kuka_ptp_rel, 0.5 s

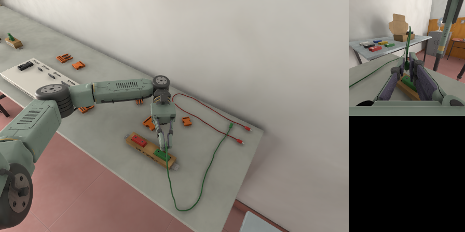R joints -39 73 92 87 22 99 94, 572 -186 93, -84 -53 -9, -53 85 0, 11. Torso joints 610. Base. Camera 251 -326 627, 61 23 -75, 43 -90 7

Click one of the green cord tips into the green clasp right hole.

PTP_REL {A1 0.23, A2 -1.03, A3 0.67, A4 -0.86, A5 0.88, A6 0.44, A7 1.10}
GRIP(0.4)
